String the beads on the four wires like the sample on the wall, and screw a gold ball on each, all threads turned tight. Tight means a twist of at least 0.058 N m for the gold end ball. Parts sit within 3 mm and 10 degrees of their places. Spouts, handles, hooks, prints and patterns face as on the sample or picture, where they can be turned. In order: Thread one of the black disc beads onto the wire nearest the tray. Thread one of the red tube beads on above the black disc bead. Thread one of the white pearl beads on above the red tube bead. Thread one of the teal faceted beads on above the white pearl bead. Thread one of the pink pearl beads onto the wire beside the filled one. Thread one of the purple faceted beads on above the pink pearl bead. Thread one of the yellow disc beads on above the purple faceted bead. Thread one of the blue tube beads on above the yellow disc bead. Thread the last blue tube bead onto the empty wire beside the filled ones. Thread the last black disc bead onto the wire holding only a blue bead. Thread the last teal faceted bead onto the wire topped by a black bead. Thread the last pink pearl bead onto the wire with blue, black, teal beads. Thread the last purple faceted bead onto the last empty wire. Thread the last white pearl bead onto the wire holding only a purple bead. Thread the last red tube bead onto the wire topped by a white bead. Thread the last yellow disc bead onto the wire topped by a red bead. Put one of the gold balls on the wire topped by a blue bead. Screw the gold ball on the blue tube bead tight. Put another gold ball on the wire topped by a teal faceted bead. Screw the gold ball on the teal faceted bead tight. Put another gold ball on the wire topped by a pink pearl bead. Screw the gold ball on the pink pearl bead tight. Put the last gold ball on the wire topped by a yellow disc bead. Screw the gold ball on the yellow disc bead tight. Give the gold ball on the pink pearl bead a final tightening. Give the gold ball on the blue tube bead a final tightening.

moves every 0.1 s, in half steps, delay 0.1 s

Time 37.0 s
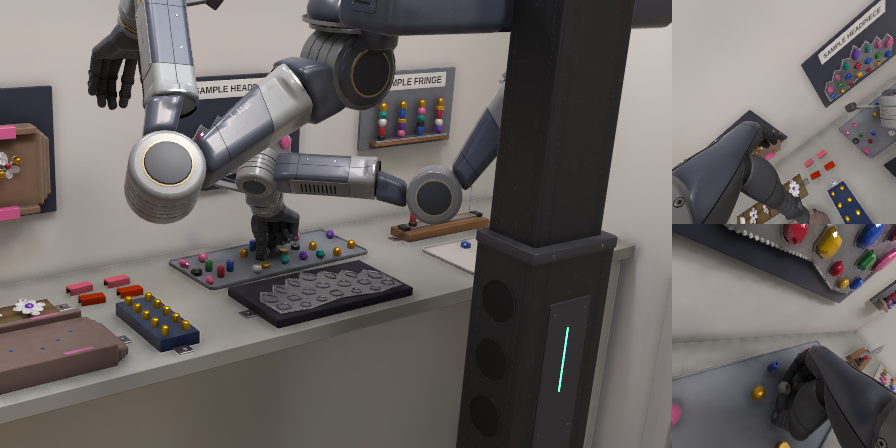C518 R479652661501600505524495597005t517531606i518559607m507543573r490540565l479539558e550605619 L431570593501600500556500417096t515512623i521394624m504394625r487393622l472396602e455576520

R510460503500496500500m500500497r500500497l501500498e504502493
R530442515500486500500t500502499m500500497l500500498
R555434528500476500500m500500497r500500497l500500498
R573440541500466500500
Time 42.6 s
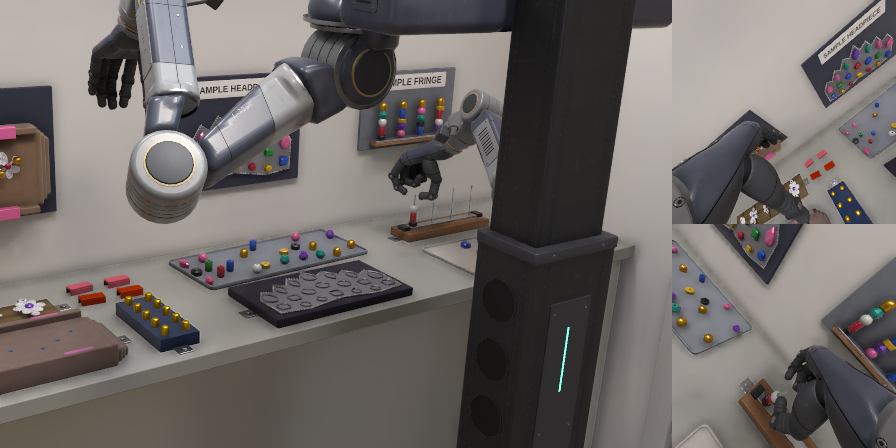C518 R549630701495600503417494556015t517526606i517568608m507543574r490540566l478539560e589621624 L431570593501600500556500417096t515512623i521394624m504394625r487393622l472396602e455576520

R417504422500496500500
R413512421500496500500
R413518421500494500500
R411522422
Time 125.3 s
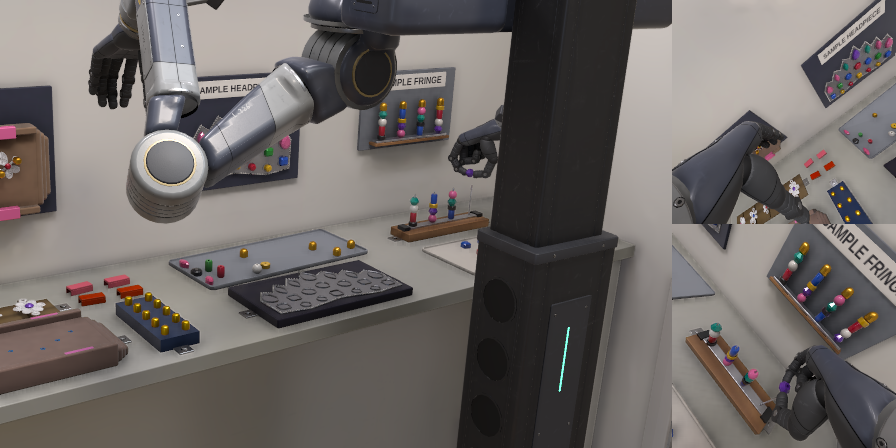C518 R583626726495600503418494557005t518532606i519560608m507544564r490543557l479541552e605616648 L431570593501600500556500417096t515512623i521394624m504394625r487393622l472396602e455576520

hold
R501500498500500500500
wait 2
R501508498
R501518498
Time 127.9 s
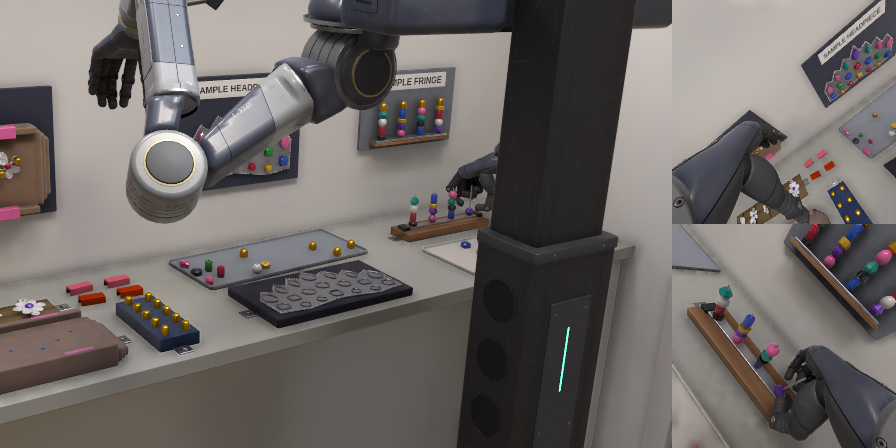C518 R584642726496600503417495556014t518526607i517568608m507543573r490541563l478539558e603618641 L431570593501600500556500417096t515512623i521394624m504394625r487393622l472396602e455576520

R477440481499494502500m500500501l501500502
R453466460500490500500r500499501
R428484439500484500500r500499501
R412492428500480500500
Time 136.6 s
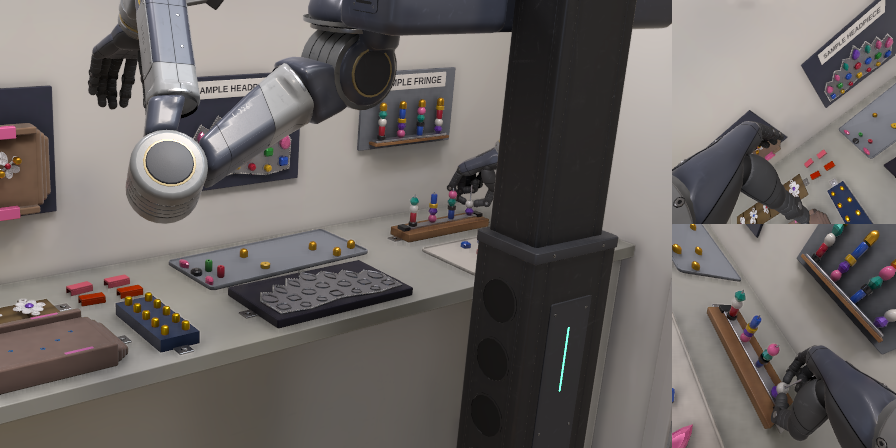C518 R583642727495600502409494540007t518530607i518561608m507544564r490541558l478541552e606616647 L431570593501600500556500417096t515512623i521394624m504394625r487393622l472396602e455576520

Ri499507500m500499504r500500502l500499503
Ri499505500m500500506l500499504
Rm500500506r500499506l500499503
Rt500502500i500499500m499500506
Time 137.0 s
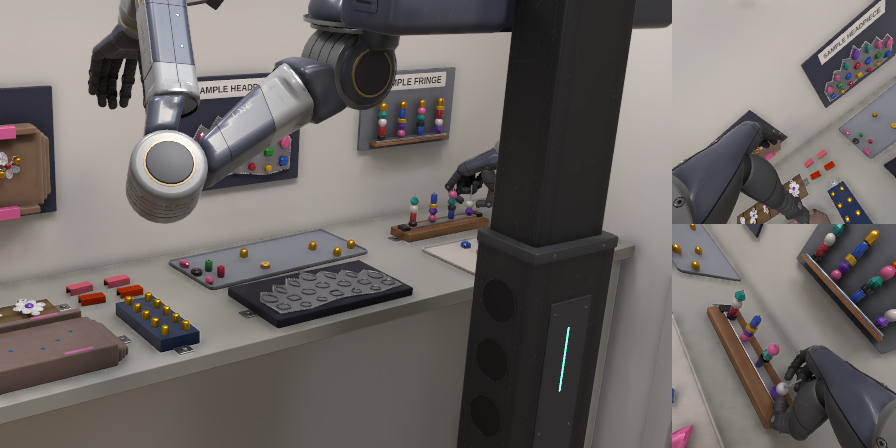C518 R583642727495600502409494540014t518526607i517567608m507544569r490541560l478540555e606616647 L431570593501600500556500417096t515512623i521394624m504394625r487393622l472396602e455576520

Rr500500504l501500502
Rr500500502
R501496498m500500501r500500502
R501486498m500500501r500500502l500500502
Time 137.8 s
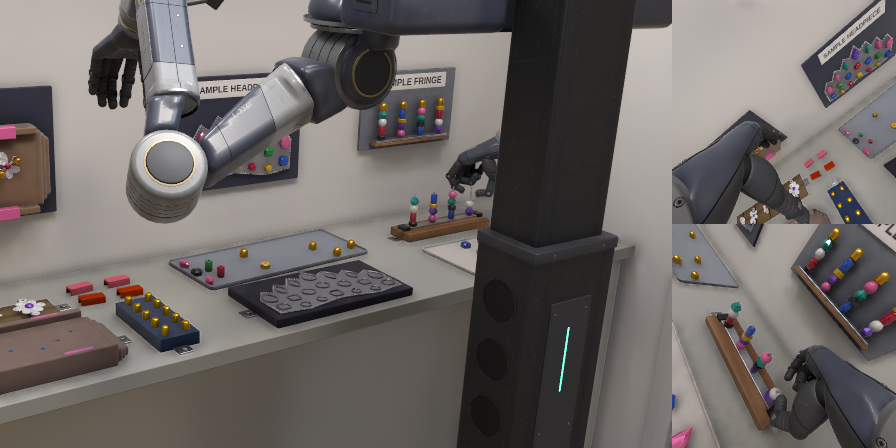C518 R583634726495600502409494540012t518528607i517566608m506543574r490540566l478540559e607615648 L431570593501600500556500417096t515512623i521394624m504394625r487393622l472396602e455576520

R444472455500488500500l501499501
R422488437500484500500
R409494428500482500500
R405496427499480502500
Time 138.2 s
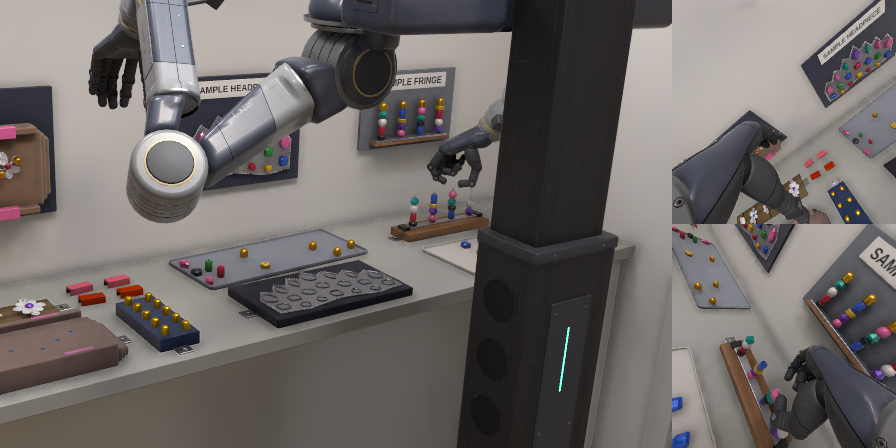C518 R569629716495600502405495531012t518528607i517566608m506543574r490540566l479539560e605616646 L431570593501600500556500417096t515512623i521394624m504394625r487393622l472396602e455576520

R406500426499480502500
R406502426500482500500
R406502426500480500500
R407504427499480502500
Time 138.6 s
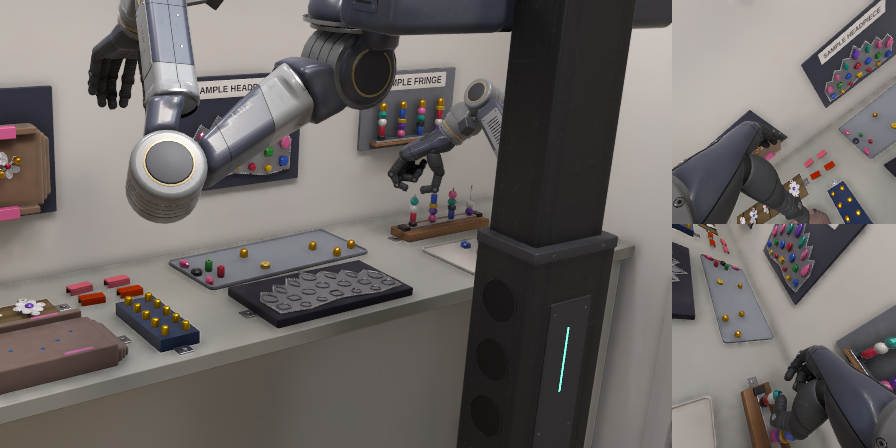C518 R548629699495600501402495517012t518528607i517566608m506543574r490540566l479539560e600619638 L431570593501600500556500417096t515512623i521394624m504394625r487393622l472396602e455576520

R407506427499482502500
R407506427500482500500
R407506427499480502500
R407508427500480503500
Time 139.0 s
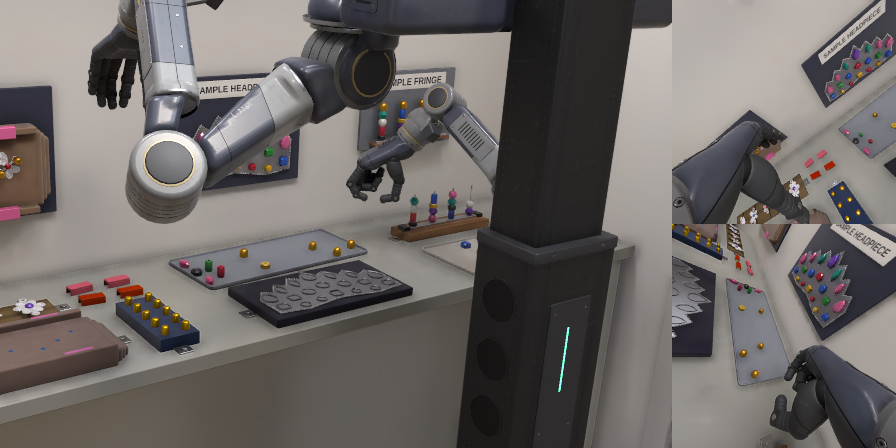C518 R526630683495600500400495502012t518528607i517566608m506543574r490540566l479539560e598620635 L431570593501600500556500417096t515512623i521394624m504394625r487393622l472396602e455576520

R407508427500480503500
R407508427500480500500
R407510427500482500500e474488541
R406510428500482503500
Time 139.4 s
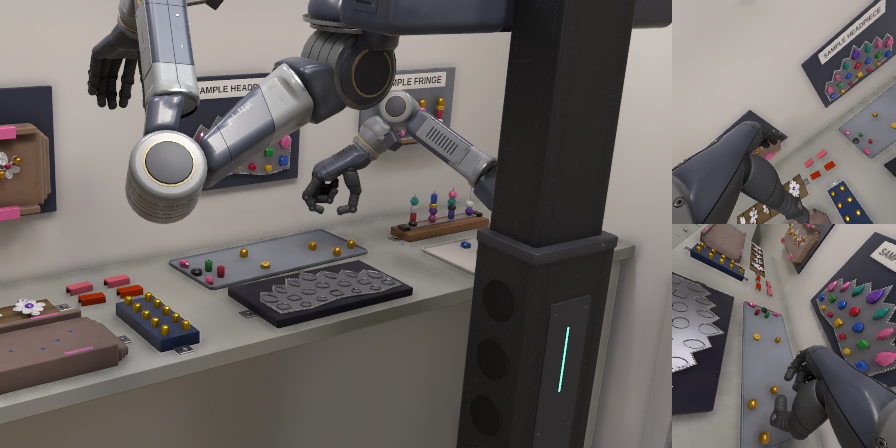C518 R505632666496600499401496486012t518528607i517566608m506543574r490540566l479539560e593618640 L431570593501600500556500417096t515512623i521394624m504394625r487393622l472396602e455576520

R408512430500480503500
R407514427499480502500
R408516430499482502500
R408518430500482503500
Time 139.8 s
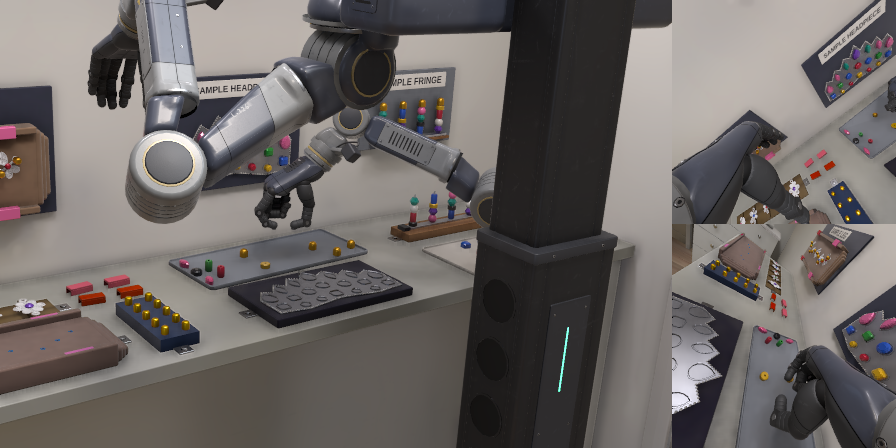C518 R484636649496600498404496472012t518528607i517566608m506543574r490540566l479539560e583614649 L431570593501600500556500417096t515512623i521394624m504394625r487393622l472396602e455576520

R409520431500482503500
R417522437500484503500
R433524449500486503500
R455522467500490503500
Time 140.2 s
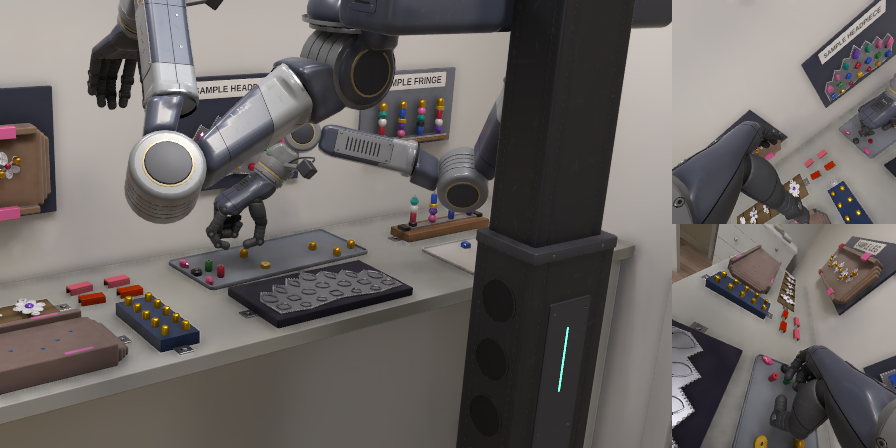C518 R464641634496600498409495459012t518528607i517566608m506543574r490540566l479539560e567607652 L431570593501600500556500417096t515512623i521394624m504394625r487393622l472396602e455576520

R479518485
R493512496
R500504500499500502500
hold
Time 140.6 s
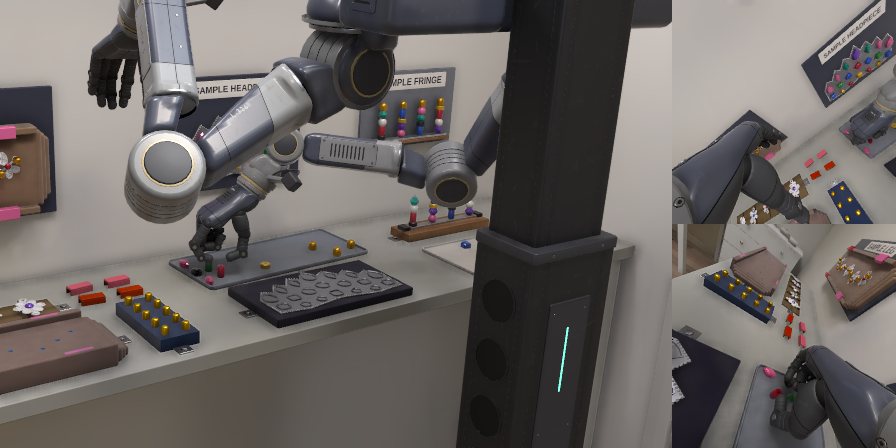C518 R459645631495600498410495456012t518528607i517566608m506543574r490540566l479539560e561605651 L431570593501600500556500417096t515512623i521394624m504394625r487393622l472396602e455576520

hold
hold
hold
R503510500
R503522503
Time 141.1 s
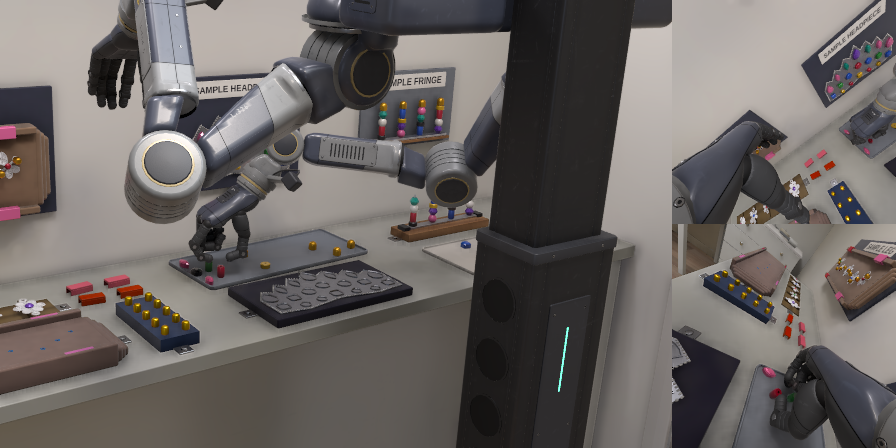C518 R459645631495600497410494456012t518528607i517566608m506543574r490540566l479539560e561605651 L431570593501600500556500417096t515512623i521394624m504394625r487393622l472396602e455576520

R503524503
R503522500t500504500i501496500
R501516498t500505500i501495500
R503508500i501495500
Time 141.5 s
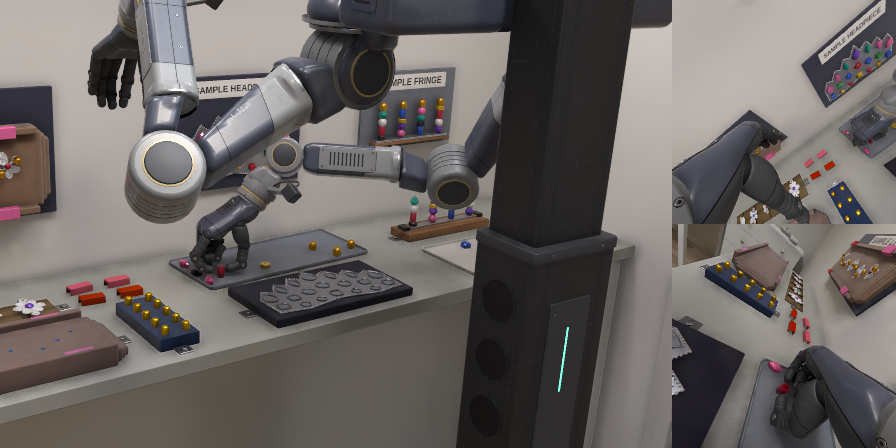C518 R459650631495600497410495456009t518530607i518565608m506543574r490540566l479539560e561606650 L431570593501600500556500417096t515512623i521394624m504394625r487393622l472396602e455576520

Ri500495500
R503500500i500495500
Rt500501500i500495500
Rt500498499i500499499
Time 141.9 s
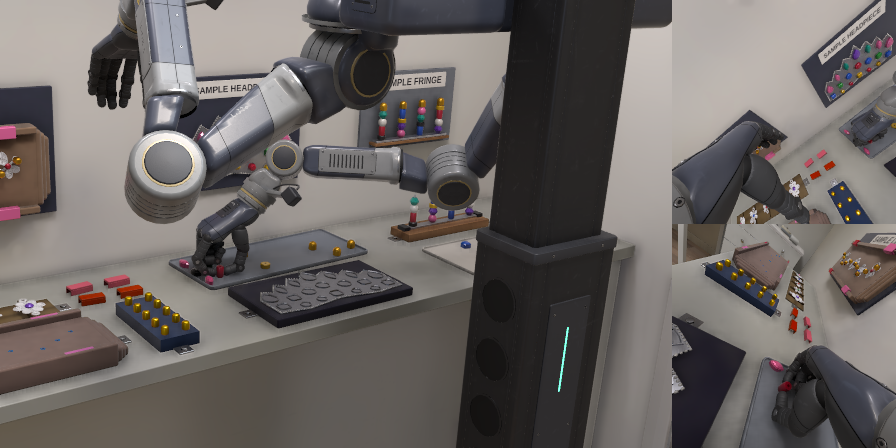C518 R459651631495600497410494456003t518533607i518559608m506543574r490540566l479539560e562606650 L431570593501600500556500417096t515512623i521394624m504394625r487393622l472396602e455576520

Rt500501498i500498498m500500499r500500499l500501499
Rt501502498i501497498m500500497r500500497l501500497
R503496500t501504498
R506478502i500496499m500500497r500500497l501500497
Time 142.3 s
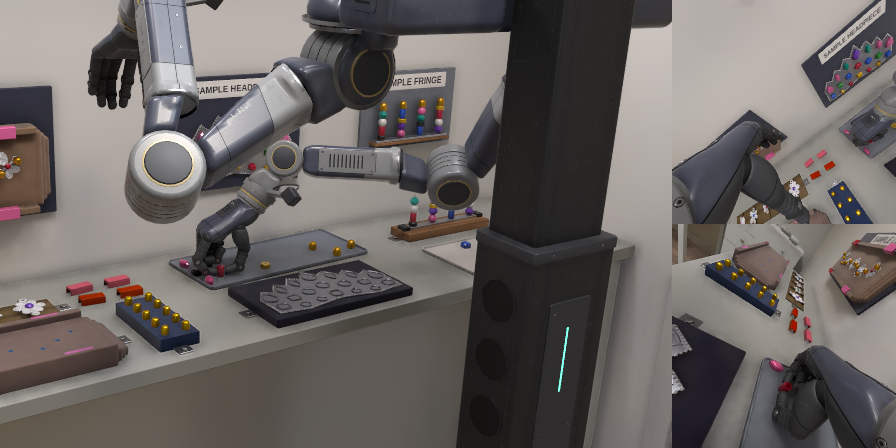C518 R459651631495600497410494456002t518533606i519558607m506543572r490540564l479539558e561606650 L431570593501600500556500417096t515512623i521394624m504394625r487393622l472396602e455576520

R514460509500502500500t500503499i500496499m500500497r500500497l500500497
R539448528500508500500m500500497
R568444547500514500500m500500497r500500497l500500498
R586450562500516500500t500503499m500500497r500500497l500501498e569526508
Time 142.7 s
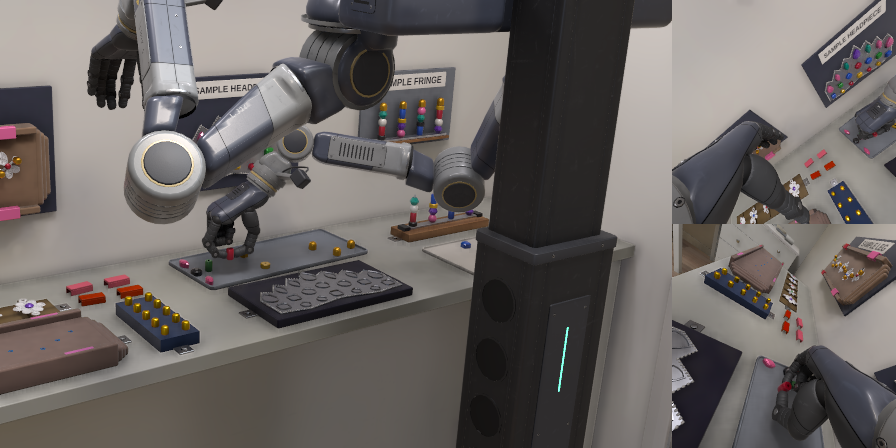C518 R465642636495600498409494460002t518534606i518558608m506543569r490540561l479539555e565607651 L431570593501600500556500417096t515512623i521394624m504394625r487393622l472396602e455576520

R594460569500518500500
R597468569501518498500m500501498r500501498
R597474569500518497500m500501498l500501499
R597478571500518497500
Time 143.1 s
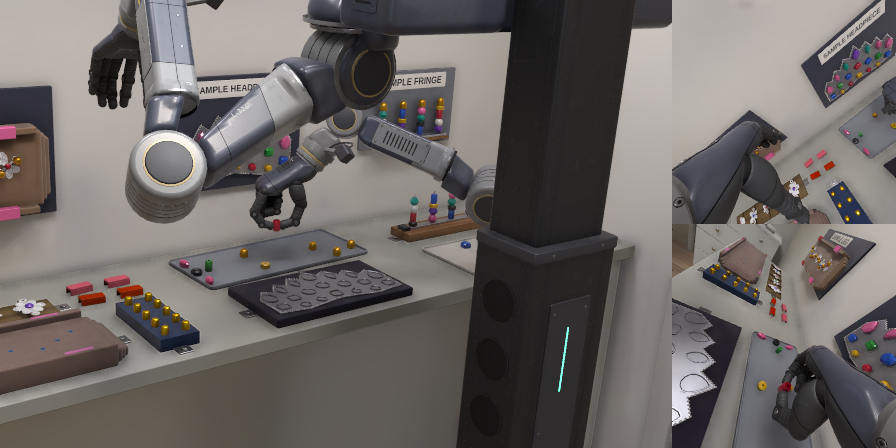C518 R485634651494600499404494473002t518534606i518558608m506544566r490541559l479540553e581613650 L431570593501600500556500417096t515512623i521394624m504394625r487393622l472396602e455576520

R598480573500520500500r500501499l500501499
R600482574500520500500
R600484574500518497500
R598486573500518497500
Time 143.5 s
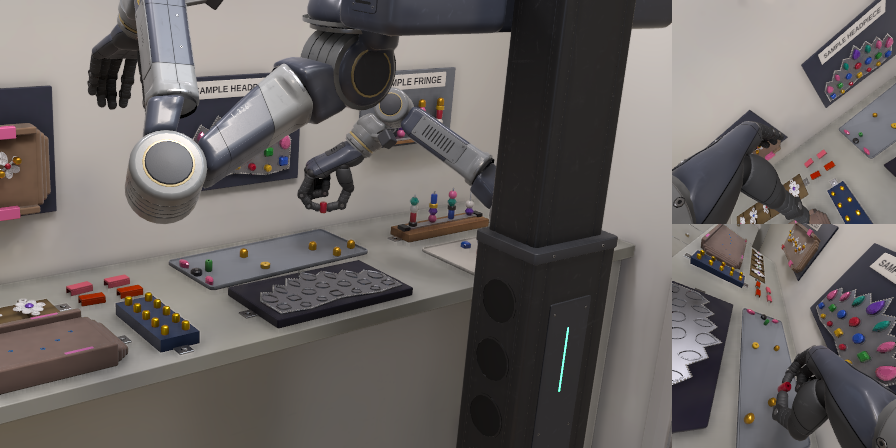C518 R506629667494600499401494488002t518534606i518557608m506544564r490542558l478541552e593618642 L431570593501600500556500417096t515512623i521394624m504394625r487393622l472396602e455576520

R598488573501520498500
R600490571500520500500
R601490572498518499500
R600490574500518497500
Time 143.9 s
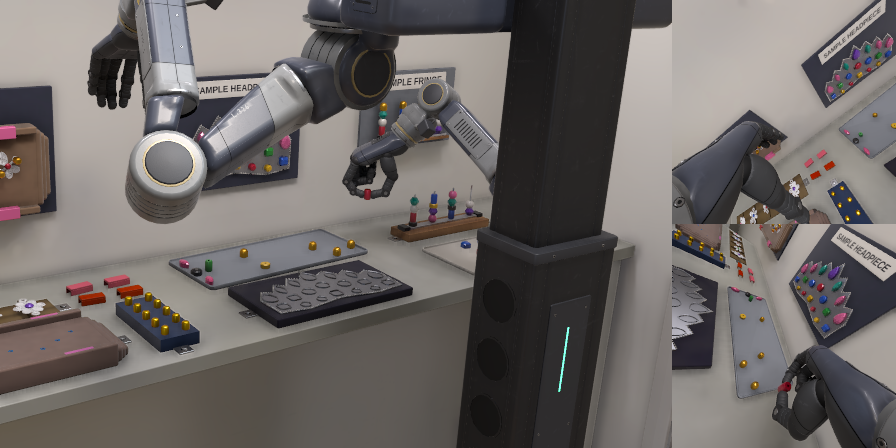C518 R528627684494600500400494503002t518534606i518557608m506544564r490542557l478541552e597619637 L431570593501600500556500417096t515512623i521394624m504394625r487393622l472396602e455576520

R599490576501518498500
R598492573500520500500
R598494573500520500500
R598496573501520498500e524490531
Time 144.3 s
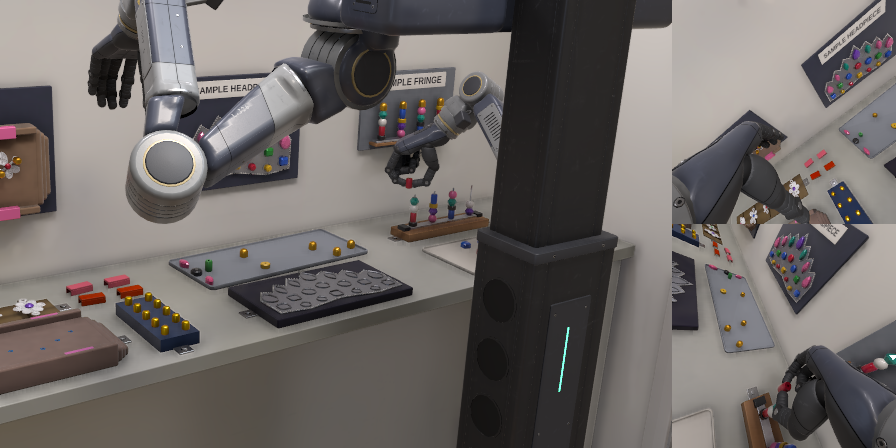C518 R549625700494600501402494518002t518534606i518557608m506544564r490542557l478541552e600619639 L431570593501600500556500417096t515512623i521394624m504394625r487393622l472396602e455576520

R600496571501518498500
R600498571500518500500
R594498569500520500500
R580500560501518498500
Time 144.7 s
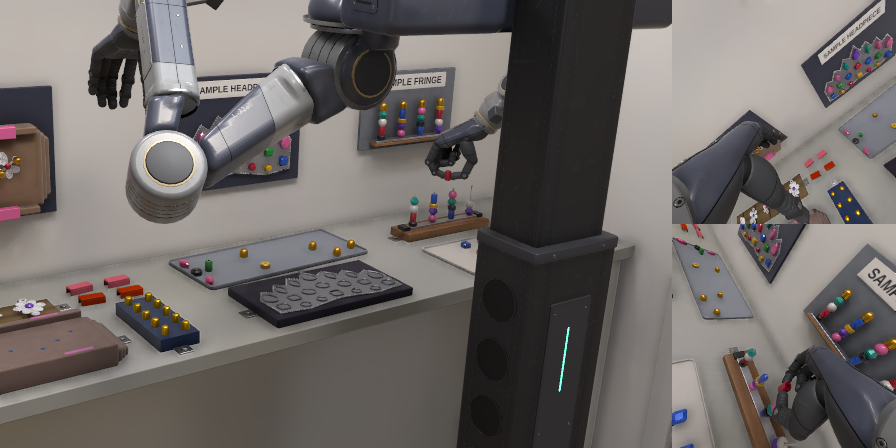C518 R571625717494600501405494532002t518534606i518557608m506544564r490542557l478541552e605616646 L431570593501600500556500417096t515512623i521394624m504394625r487393622l472396602e455576520

R565504547501512498500
R544506529500508500500
R522504514
R509502505501502498500
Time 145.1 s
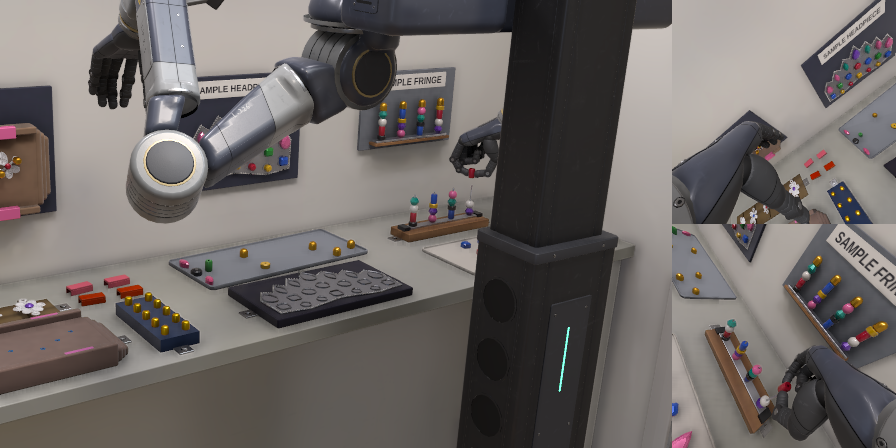C518 R583626726494600502409494540002t518534606i518557608m506544564r490542557l478541552e609613652 L431570593501600500556500417096t515512623i521394624m504394625r487393622l472396602e455576520

hold
hold
hold
hold
R500508500
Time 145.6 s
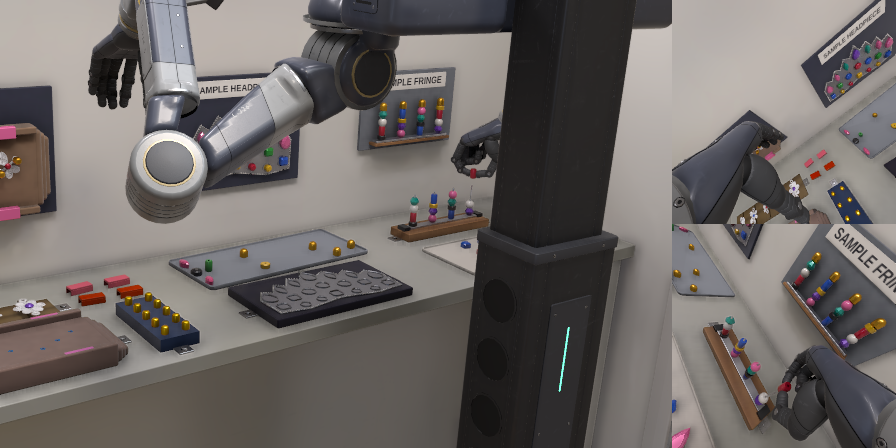C518 R584626727495600502409495541002t518534606i518557608m506544564r490542557l478541552e609613652 L431570593501600500556500417096t515512623i521394624m504394625r487393622l472396602e455576520

R502518501
R500522500
R500522500
R501528498
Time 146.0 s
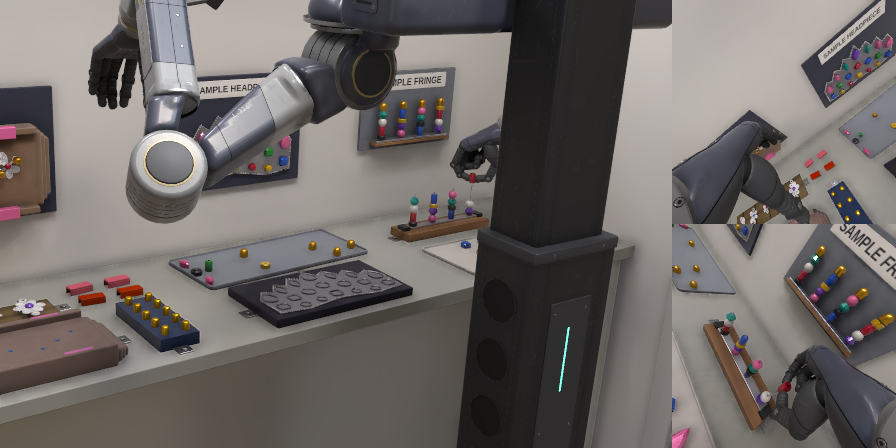C518 R583629727495600502409495541002t518534606i518557608m506544564r490542557l478541552e608614651 L431570593501600500556500417096t515512623i521394624m504394625r487393622l472396602e455576520

R501532498
R501532498
R501526498t500502499
R503514497t500501500i500499500
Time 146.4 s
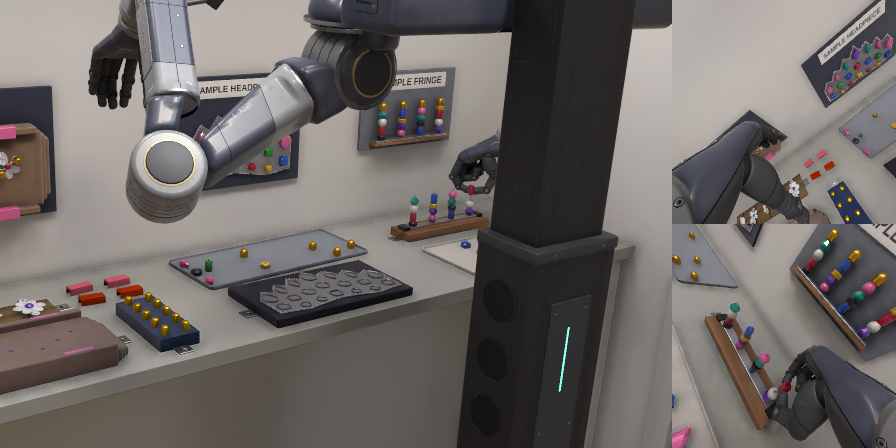C518 R583636727495600502409495540002t518534606i518557608m506544564r490542557l478541552e608615648 L431570593501600500556500417096t515512623i521394624m504394625r487393622l472396602e455576520

R501506498t500499500i500501500
Rt500497500i500502500
Rt500496499i500503499
Rt500495501i499504499
